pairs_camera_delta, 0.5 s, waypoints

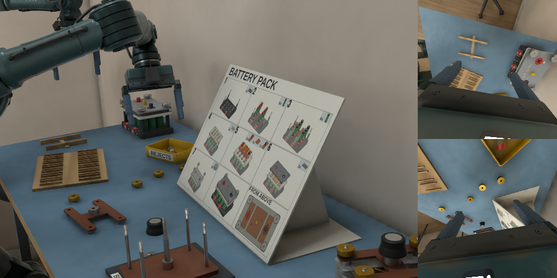R -126 -51 1360, 18 98 -11, 95 -14 30, 110. L -381 -191 1649, 5 96 29, 89 -18 43, 110. Base. Camera 485, -5 -95 -29

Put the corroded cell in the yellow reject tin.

done
